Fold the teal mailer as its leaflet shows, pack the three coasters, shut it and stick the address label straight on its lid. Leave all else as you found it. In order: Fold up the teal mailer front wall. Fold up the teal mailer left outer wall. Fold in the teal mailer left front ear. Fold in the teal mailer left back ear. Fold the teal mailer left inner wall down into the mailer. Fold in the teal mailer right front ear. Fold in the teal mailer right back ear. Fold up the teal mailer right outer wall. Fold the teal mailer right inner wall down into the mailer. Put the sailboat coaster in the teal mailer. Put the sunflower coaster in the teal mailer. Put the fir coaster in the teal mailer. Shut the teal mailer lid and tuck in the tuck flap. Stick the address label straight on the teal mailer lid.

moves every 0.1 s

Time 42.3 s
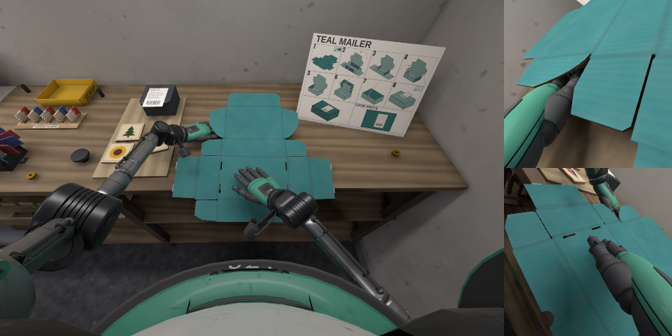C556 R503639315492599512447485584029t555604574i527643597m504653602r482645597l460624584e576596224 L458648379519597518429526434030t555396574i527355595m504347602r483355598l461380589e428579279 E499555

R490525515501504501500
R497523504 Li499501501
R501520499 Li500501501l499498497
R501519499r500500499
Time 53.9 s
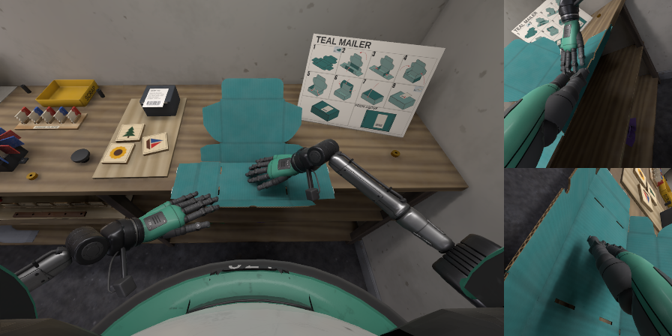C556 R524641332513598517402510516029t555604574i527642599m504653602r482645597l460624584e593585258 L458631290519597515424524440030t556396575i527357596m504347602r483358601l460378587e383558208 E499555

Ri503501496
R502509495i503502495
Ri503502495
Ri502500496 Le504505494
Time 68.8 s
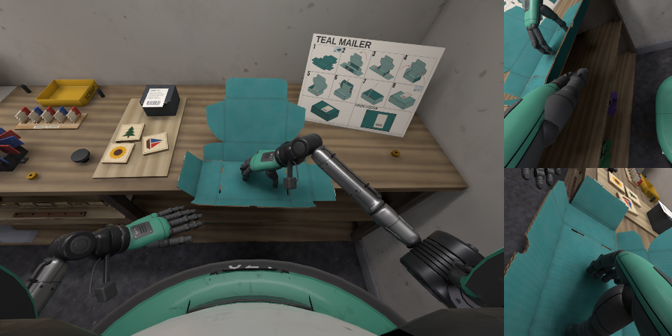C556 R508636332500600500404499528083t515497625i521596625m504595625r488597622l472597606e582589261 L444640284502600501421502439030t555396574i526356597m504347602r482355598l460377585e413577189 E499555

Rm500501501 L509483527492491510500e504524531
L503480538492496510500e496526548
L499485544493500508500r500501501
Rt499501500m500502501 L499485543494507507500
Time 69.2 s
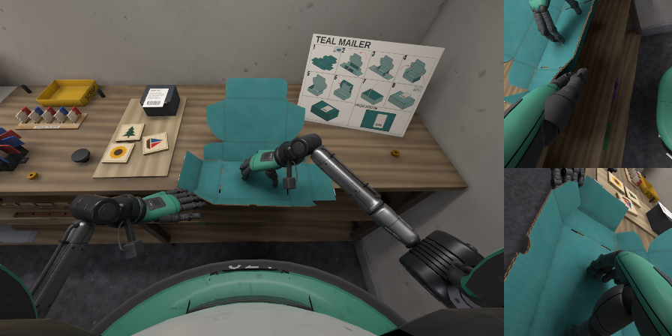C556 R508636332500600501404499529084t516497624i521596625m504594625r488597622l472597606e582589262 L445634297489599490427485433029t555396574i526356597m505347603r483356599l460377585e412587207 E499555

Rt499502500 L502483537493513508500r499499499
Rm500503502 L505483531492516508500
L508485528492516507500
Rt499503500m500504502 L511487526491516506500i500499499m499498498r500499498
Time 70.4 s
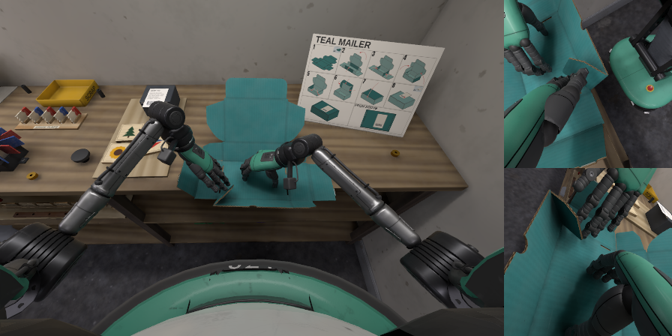C556 R508636332499600501404499529083t516497624i521596625m504595625r488597622l472597606e582589261 L456623321456587480411454494028t555396574i527359600m504347602r482358601l460377585e414584263 E499555

Rm499506501 Li501497494
Li501497494r500497496
Li501496493r500498497
Rt498504501 Li501496492r500500499
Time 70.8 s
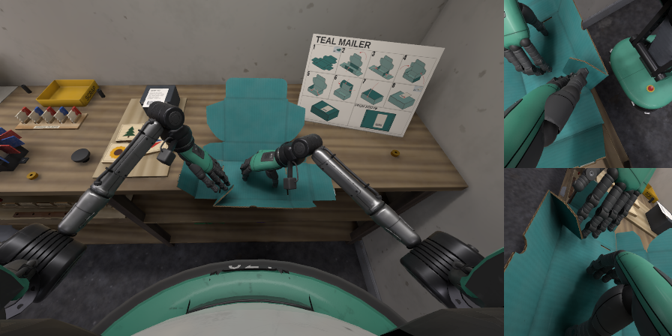C556 R508636332499600501404499529083t515497624i521596625m504595625r488597622l472597606e582589261 L456623321456588480411454493029t555396574i527358598m504347602r482354597l460377585e414584263 E499555

L500501503i501495491
Li501495491r500501501
Rm499506500 Li501497494
Rt497503500m499507500
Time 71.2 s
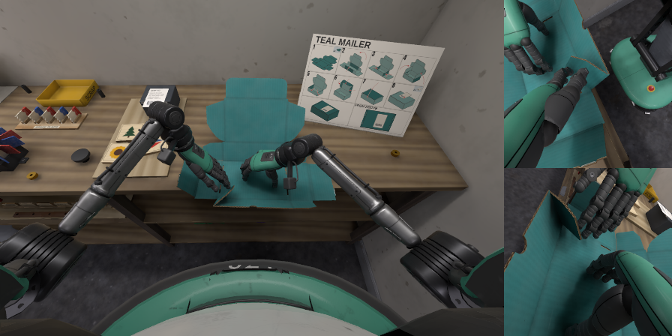C556 R508636332499600501404499529083t515498625i521596625m504595625r488597622l472597606e582589261 L456623322457588480411454493032t555396574i528352589m504347602r482355597l460377585e414584263 E499555

Li500500499
L495491505501500499500i500501501e491493504
L487476512503500497500i500501502e480484508
L477467518506499496500i500501503e471475508
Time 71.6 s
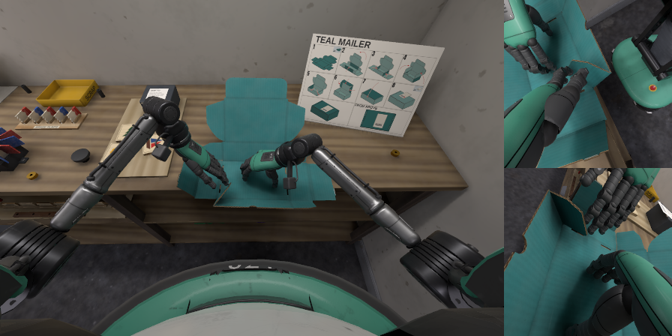C556 R508636332500600501404499529083t515498625i521596625m504596625r488597622l472597606e582589262 L454619323458589482411456492031t555396574i527353589m504347602r482355597l460377585e410581264 E499555

Rt498503500 L469468519507498496500i500502505e471477502
Rm499507501 L463476519508496497500
L461485519508493498500i499502504
L465496520506490499500i499502503
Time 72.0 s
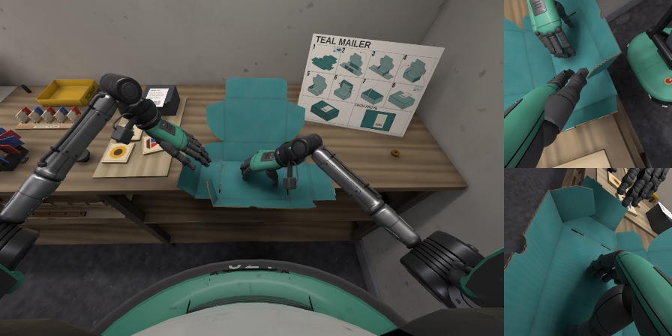C556 R508636332499600501404499529083t515498624i521596625m504596625r488597622l472597606e582589262 L440608331463592490409462482030t555396574i527355594m504347602r482355597l460377585e400574263 E499555

L471510522503486500500
L479522524501483500500
L488529527500483500500
L497533532500486500500
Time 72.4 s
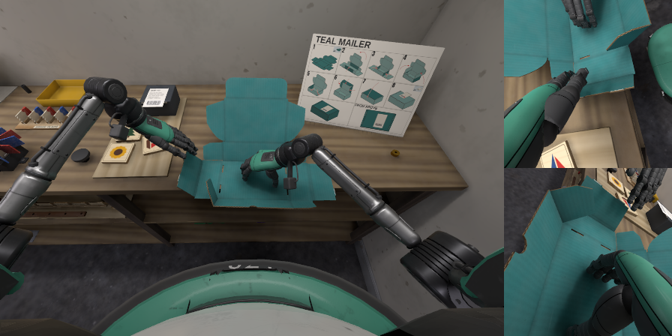C556 R508636332499600501404499529083t515498624i521596625m504596625r488597622l472597606e582589261 L431615340466593485415463462030t555396574i526356596m504347602r482355597l460377585e400574264 E499555

L503535537500490500500
L507533539501492500500
L509530537501492499500
Rm500507501 L518522527501493499500
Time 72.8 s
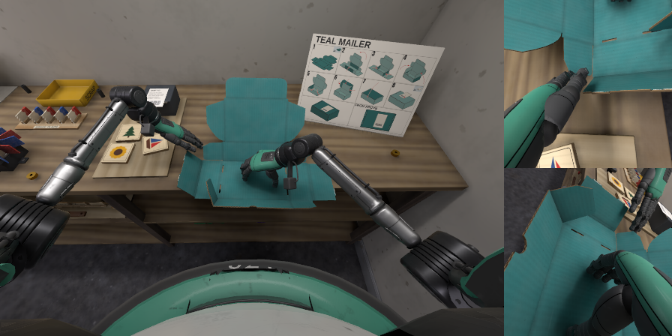C556 R508636332499600501404499529083t515498624i521596625m503596625r488597622l472597606e582589261 L433628354469593480421463451029t555396574i527357597m504347602r482355597l460377585e411575273 E499555

L533512513
R501509499m501506501 L534501496501503500500i502498498
Rt497503500 L519493479501510500500i504495495
Rm501506501 L507487467500513500500i509494495
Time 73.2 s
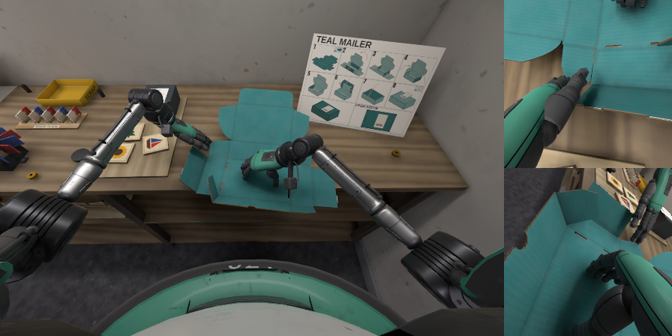C556 R508636332499600501404499529084t515497624i521596625m504596625r488597622l472597606e583589261 L441629354469593481421464450027t555396574i518362602m500346601r482355597l460377585e414577273 E499555

L509484462499512500500i509494495m504501502
L517486464498507501500i504498498m509501502
L529491468497501503500i502500500m511501502
L534492477499494504500i501499499m507500501
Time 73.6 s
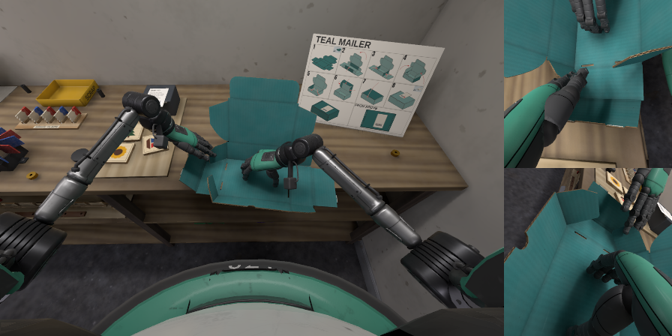C556 R508636333499600501404499529083t515498624i521596625m503596626r488597622l472597606e582589261 L447623341467593484418464455029t555396574i527357598m503348603r482355597l460377585e408579265 E499555

L535495483501488505500m506500501
L533498488502485505500i499499499m506499499
L530502490502483505500i497499499m507498497
Rm502505500 L514497489500490502500m509495493
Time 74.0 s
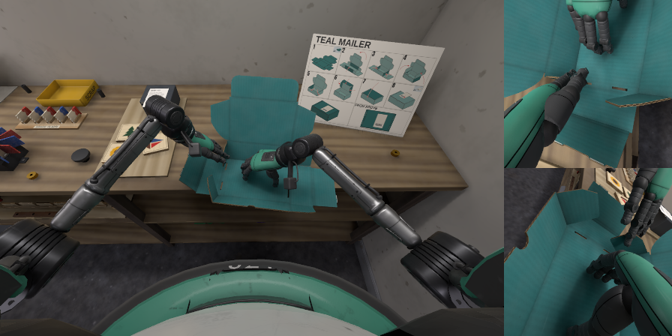C556 R508636333499600502404499529083t515498624i521596625m503597626r488597622l472597606e582589261 L460621335465592481432461438028t555396574i530355595m501352608r482355597l460377585e413583264 E499555

Rt498503501 L489484484498503497500m509494493
L471476481498512491500i495501500m510495494
L464479478500513488500i496501501m507496495
Rm501503501 L464488477503509486500i500500499m502497497
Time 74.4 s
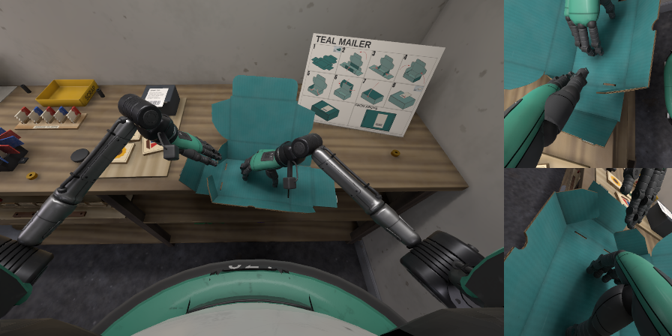C556 R508636332500600501404499529084t515498625i521596625m504597625r488597622l472597606e582589261 L452614327472595483424468444029t555396574i525356597m510347602r482355597l460377585e403581255 E499555

L466493477506504485500i502498498m496499500e469490449
L468497476508501485500i502498498m494501502e474490441
Rt497503500m501503501 L470501475510500484500i501498497
L471511472510500484500
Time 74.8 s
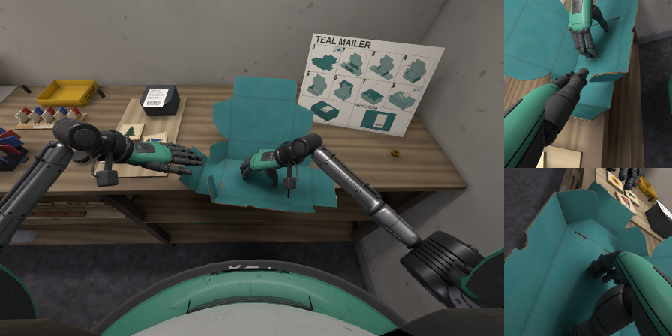C556 R508636333499600501404499529084t515498625i521596625m504597625r488597622l472597606e582589261 L440612317493600495417492445030t555396574i526356596m505346602r482355597l460377585e392576232 E499555

Rm501502501 L471523469509500485500
L476526474507499489500i501498498
L487516487i501498498
Li501498497
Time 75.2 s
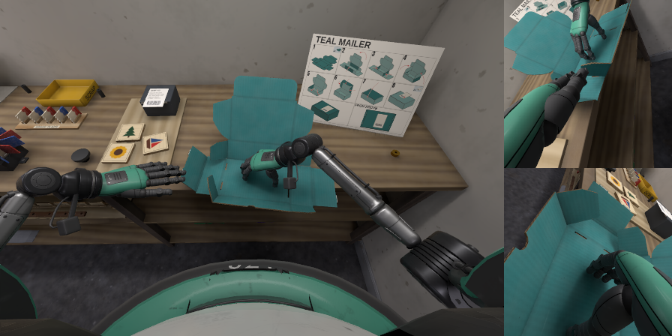C556 R508636333499600501404499529084t515498624i521596625m504597625r488597622l472597606e582589262 L432620307509599506417511445030t555396574i527355596m505346602r482355597l460377585e395575212 E499555

Rm501501501
Li500499498
L499501512501500500500i500498498
L497501531502500501500i500498498
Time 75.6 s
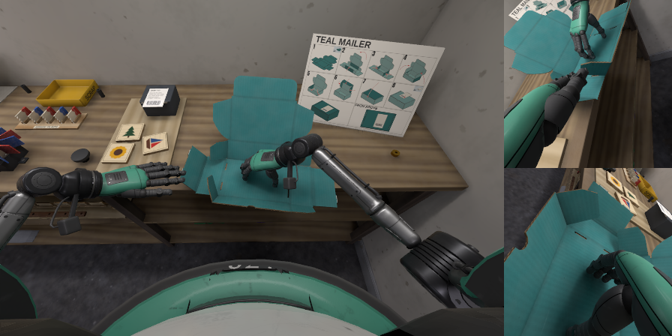C556 R508636333499600501404499529084t515498624i521596625m504597625r488597622l472597606e582589261 L432620309509599506417511445030t555396574i527357598m505346602r482355597l460377585e394575213 E499555

Rm501500500 L496501547503501501500i500498497
L498501554504501501500e504511547
L501502554504501501500e509512546
L503502553504500501500i500498498
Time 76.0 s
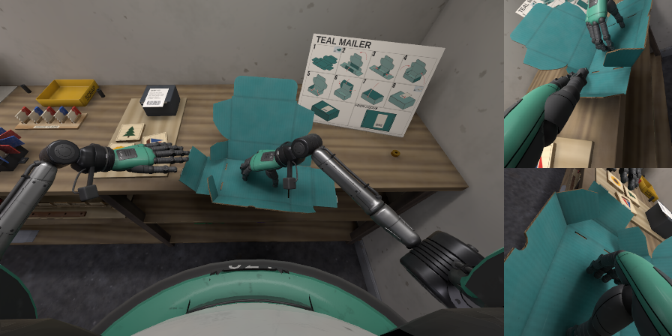C556 R508636332500600501404499529084t515497624i521596625m504597625r488597622l472597606e582589261 L431621329507599510417512446029t555396574i527357598m505346602r482355597l460377585e395579231 E499555

Rm501500501 L504503552505500501500i500498498
L506504552505501501500i500498497
Rm501500502 L508507551505501501500
Rm501499502 L509510550504500499500
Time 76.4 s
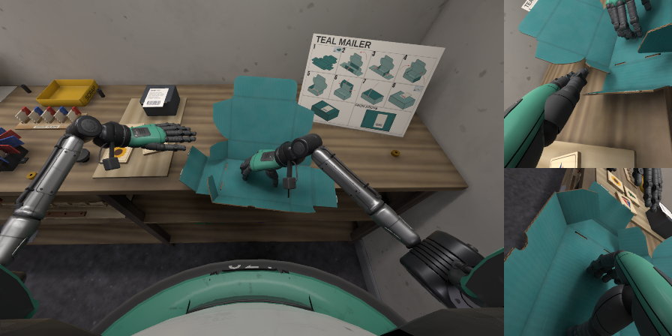C556 R508636333500600501404499529084t515497624i521596625m504597625r488597622l472597606e582589261 L432622350506599516416513448029t555396574i527357598m505346602r482355597l460377585e401582249 E499555

Rt498504501 L512516548504500497500i500498498
L514522545504500496500i500498498
L516529536503500496500i500498497
Rm502499501 L516534524503500497500i500499498
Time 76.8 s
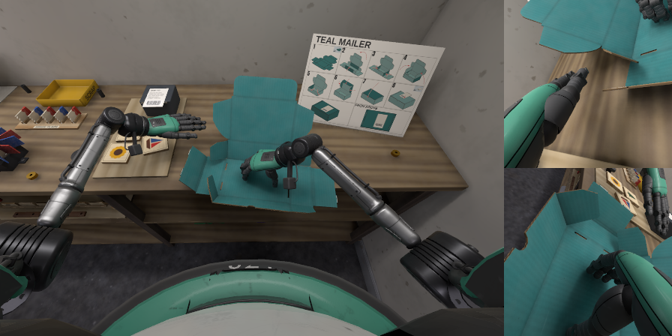C556 R508636333499600501404499529084t515497625i521596625m504596625r488597622l472597606e582589261 L437630367511597520417520448030t555396574i527356596m505346602r482355597l460377585e412582265 E499555

R502507498t500504500i500498500m501499500 L516538512502500498500
R502504498t500508501i500496501m500498500 L516541504i500498498
R501502498t500510501i500495501m500497500 L512533497
Rt500508501 L506518490
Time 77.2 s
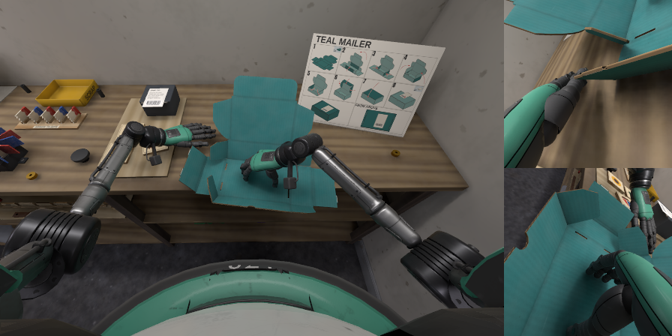C556 R508636332500600501404500529080t515499625i521593626m504597625r488597622l472597606e582589261 L443645370512597521417522449030t555396574i526356596m505346602r482355597l460377585e420583270 E499555

R501502499t500505501i500499500 L500506486501499500500i500499498
Rt500503500 L498501484501498500500i500500499
Rt500501500i500502500m500499500 L497500485500497500500i500501501
Rt501500500 L497500486499496500500t500499500
